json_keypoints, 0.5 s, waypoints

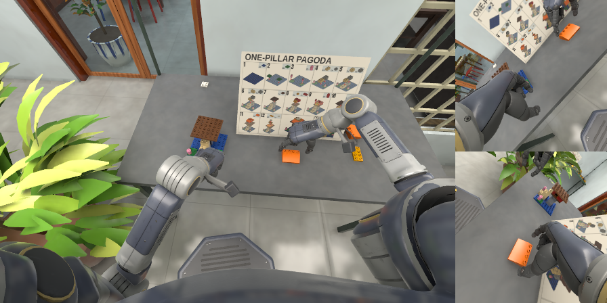R 428 -289 50, 0 0 -100, 21 98 0, 56, tips 15 -2 124, 15 95 125, 6 44 74, -10 40 66, -21 39 60. L 352 -1 87, 0 0 -100, -88 48 0, 21, tips 15 -22 125, 15 -72 126, 6 -43 74, -10 -40 66, -22 -39 59. Base. Camera 99 -9 644, 51 -6 -86, -12 -99 0
{"right": {"points": [427.4, -288.5, 169.9, 419.5, -326.4, 50.1, 435.6, -251.8, 49.8], "thumb": [15.1, -1.9, 124.5], "index": [15.2, 95.1, 125.2], "middle": [6.3, 43.9, 74.4], "ring": [-9.7, 39.9, 66.4], "little": [-21.0, 39.3, 59.6]}, "left": {"points": [351.9, -1.3, 207.4, 334.1, 8.4, 87.4, 370.0, -11.4, 87.5], "thumb": [14.6, -21.7, 124.6], "index": [15.2, -72.2, 125.8], "middle": [6.4, -43.3, 74.3], "ring": [-10.0, -40.1, 65.9], "little": [-21.6, -38.8, 59.5]}, "base": [0.0, 0.0, 0.000]}

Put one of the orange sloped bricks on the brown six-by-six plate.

{"right": {"points": [428.0, -287.9, 141.0, 421.6, -318.5, 21.2, 434.6, -258.2, 20.9], "thumb": [15.3, 6.3, 124.5], "index": [15.2, 82.4, 125.2], "middle": [6.3, 43.9, 74.5], "ring": [-9.8, 39.9, 66.4], "little": [-20.8, 39.3, 59.1]}, "left": {"points": [352.0, -0.8, 207.5, 334.0, 9.1, 87.5, 370.3, -11.0, 87.6], "thumb": [14.8, -21.8, 124.5], "index": [15.1, -71.8, 125.7], "middle": [6.4, -43.2, 73.8], "ring": [-10.1, -40.0, 65.8], "little": [-21.4, -38.8, 59.6]}, "base": [-0.6, 0.2, 0.000]}
